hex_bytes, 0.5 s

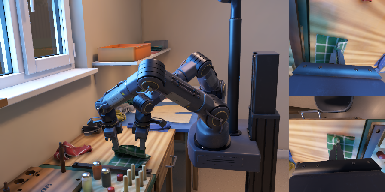R -28 510 1185, -6 96 28, -18 27 -95, 3. L -148 519 1225, 13 96 25, 9 -26 96, 4. Base. Camera 1353, -1 23 97, 100 4 0

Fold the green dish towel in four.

7E89E09128D381D7A3F3385E68E8EC7417E27C6FFF800800800
